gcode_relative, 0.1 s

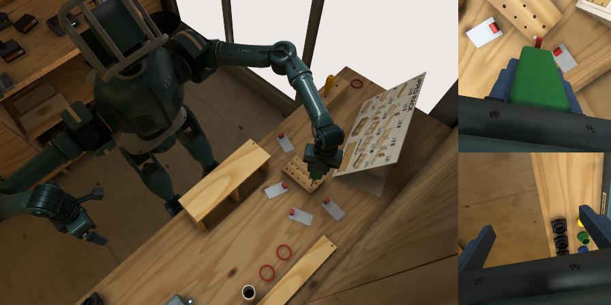R 293 -374 345, 0 0 -100, 100 0 0, 110. L 597 266 204, 1 0 -100, 86 51 1, 42. Base. Camera 767 -203 1147, -40 28 -87, 68 73 -8

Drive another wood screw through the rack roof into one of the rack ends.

T2 G91 G1 X0.0 Y-0.4 Z-3.8 A0.0 B0.0 C0.0 S31.6
